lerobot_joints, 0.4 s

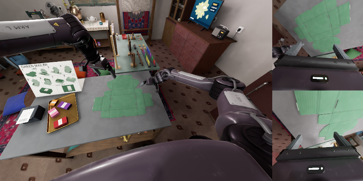R joints 63 50 -83 74 -38 -8 110, 641 -262 894, 49 23 -84, 1 96 27, 110. L joints 120 16 -121 77 -59 35 119, 584 57 1139, 7 -24 -97, 61 78 -14, 110. Torso joints 812. Base. Head -15 52. Camera 122 -8 1521, 60 -17 -78, -26 -97 1
{"right_j1.pos": 62.7, "right_j2.pos": 50.2, "right_j3.pos": -83.3, "right_j4.pos": 74.4, "right_j5.pos": -37.8, "right_j6.pos": -7.9, "right_j7.pos": 109.8, "right_grip.pos": 100, "left_j1.pos": 119.9, "left_j2.pos": 16.5, "left_j3.pos": -121.3, "left_j4.pos": 77.3, "left_j5.pos": -58.6, "left_j6.pos": 35.2, "left_j7.pos": 119.2, "left_grip.pos": 100, "t1.pos": 811.6, "forward.pos": 0.0, "left.pos": 0.0, "turn_left.pos": 0.0, "pan.pos": -15.1, "tilt.pos": 51.6}

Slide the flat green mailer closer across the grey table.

{"right_j1.pos": 62.6, "right_j2.pos": 50.2, "right_j3.pos": -83.3, "right_j4.pos": 74.4, "right_j5.pos": -37.7, "right_j6.pos": -7.8, "right_j7.pos": 109.8, "right_grip.pos": 100, "left_j1.pos": 106.0, "left_j2.pos": 22.7, "left_j3.pos": -115.7, "left_j4.pos": 74.6, "left_j5.pos": -46.4, "left_j6.pos": 22.8, "left_j7.pos": 88.8, "left_grip.pos": 100, "t1.pos": 812.2, "forward.pos": -0.1, "left.pos": 0.2, "turn_left.pos": 0.0, "pan.pos": -15.1, "tilt.pos": 51.6}
